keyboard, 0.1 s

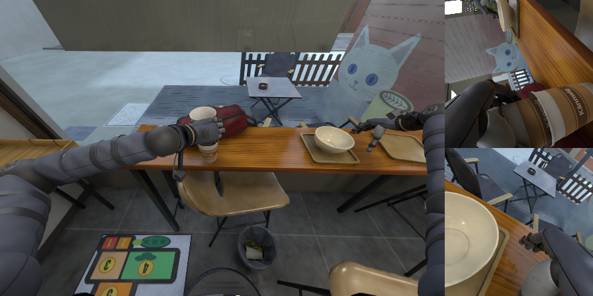R 605 432 483, -14 99 0, 7 1 100, 96, tips 15 -12 123, 21 106 124, 4 106 126, -12 107 122, -28 105 102. L -58 347 425, -14 53 84, -99 0 -16, 77, tips 15 1 125, 21 -90 126, 4 -92 125, -13 -93 121, -28 -101 104. Base. Head 0 45. Camera 1493, 0 71 71, 100 0 0

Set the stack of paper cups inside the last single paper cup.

L> f5 w1 x15
